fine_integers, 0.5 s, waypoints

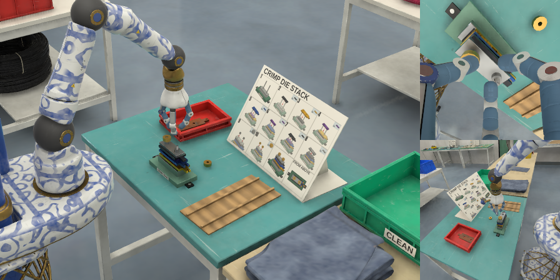R 477 18 158, 1 0 -100, 29 -96 1, 28, tips 0 -23 145, 19 8 144, -20 13 146. Base. Camera -521 -1468 1279, 51 66 -55, 80 -60 1
47658,1765,15831,31031,4576,92,2843,0,-2261,14527,1928,781,14437,-1958,1251,14551,0,0,0

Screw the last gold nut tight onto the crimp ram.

54585,-2622,9919,26181,17309,-32,3899,0,-2717,14568,2328,1281,14637,-2401,1435,14632,11,6,4
